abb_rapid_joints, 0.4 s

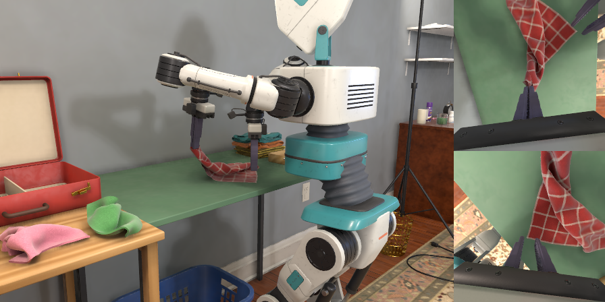R joints 106 3 -107 108 -79 70 59, 316 42 63, 0 -1 -100, 67 -74 1, 29. L joints 109 43 -104 107 -85 81 -30, 482 187 142, 17 0 -99, -98 4 -17, 2. Torso joints 316. Base. Camera -621 1139 421, 69 -70 -20, -71 -70 0
T_ROB_R: MoveAbsJ [106.2,2.8,-107.2,108.3,-79.1,70.5,58.7], vmax, fine, tool0;
T_ROB_R: g_MoveTo 28.9;
T_ROB_L: MoveAbsJ [109.4,43.3,-103.9,106.7,-85.4,81.0,-30.4], vmax, fine, tool0;
T_ROB_L: g_MoveTo 2.0;
Set_torso [315.7];
Set_base [0.0,0.0,0.0];

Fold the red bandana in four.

T_ROB_R: MoveAbsJ [105.0,2.6,-108.9,107.9,-80.7,69.0,62.6], vmax, fine, tool0;
T_ROB_L: g_MoveTo 0.0;
